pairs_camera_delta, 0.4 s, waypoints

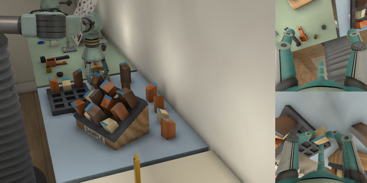R -179 -50 1526, 2 91 40, 60 31 -74, 37, tips 0 -28 146, 21 12 146, -24 14 146. L -396 -301 1703, 4 90 43, 48 36 -80, 142, tips 0 82 147, 71 -41 147, -71 -41 147. Base. Camera 681, -5 -90 -43

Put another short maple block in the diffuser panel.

R: position x=-104 y=-13 z=-17 rotation rx=-0.4 ry=+41.7 rz=+25.8 grip=-15 thumb thumb_x=+0 thumb_y=+5 thumb_z=-1 index index_x=-4 index_y=-2 index_z=-2 middle middle_x=+5 middle_y=-5 middle_z=-2
